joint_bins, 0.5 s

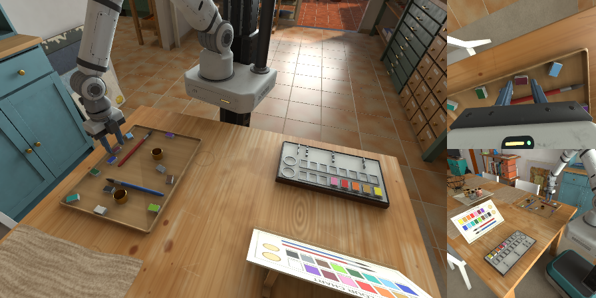R joints 10 40 107 0 33 -99, 571 -87 37, 0 0 -100, -100 2 0, 38. Torso joints 454. Camera 866 519 574, -62 -36 -70, -52 86 1

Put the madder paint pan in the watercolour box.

127 132 129 126 123 129 89 128
